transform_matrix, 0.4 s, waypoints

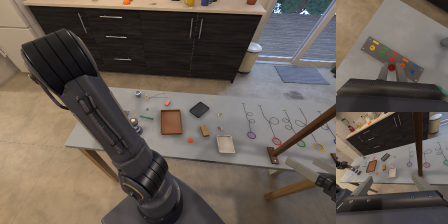R 406 -90 1003, 33 79 -53, 77 -54 -33, 110. L 106 635 807, 15 37 -92, 93 -38 0, 21. Camera 21 57 1420, 41 46 -78, 74 -67 0
right matrix: 0.546 0.771 0.327 0.406 0.297 -0.543 0.786 -0.090 0.783 -0.332 -0.525 1.003; gripper: 0.110
left matrix: 0.343 0.927 0.151 0.106 0.851 -0.375 0.368 0.635 0.398 0.002 -0.917 0.807; gripper: 0.021

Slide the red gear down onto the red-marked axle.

right matrix: 0.546 0.771 0.327 0.406 0.296 -0.543 0.786 -0.090 0.784 -0.332 -0.525 1.003
left matrix: 0.344 0.927 0.153 0.107 0.850 -0.376 0.369 0.638 0.399 0.003 -0.917 0.808; gripper: 0.000
